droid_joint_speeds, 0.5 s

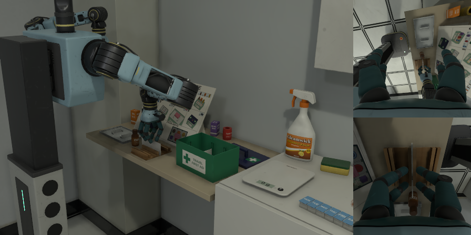R joints 60 24 -89 100 -119 84 79, 391 -34 66, 0 -1 -100, -100 3 0, 15, tips 19 -15 131, 19 15 131, -19 15 131, -19 -16 131. L joints 110 73 -87 132 -71 102 52, 338 241 352, 0 0 -100, 98 -18 0, 112, tips 19 66 131, 19 -66 131, -19 -66 131, -19 66 131. Torso joints 774. Base. Camera -615 -1256 669, 65 69 -31, 73 -69 0

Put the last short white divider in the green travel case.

[0.00, 0.00, 0.00, -0.01, 0.00, -0.01, 0.00, 0.95, 0.000, 0.008, 0.000, 0.000, -0.009, 0.000, 0.000, -0.008, 0.000, 0.000, 0.009, 0.001, 0.00, 0.00, 0.00, 0.00, 0.00, 0.00, 0.00, 0.00, 0.000, 0.000, 0.000, 0.000, 0.000, 0.000, 0.000, 0.000, 0.000, 0.000, 0.000, 0.000, 0.000, 0.000, 0.000, 0.000]
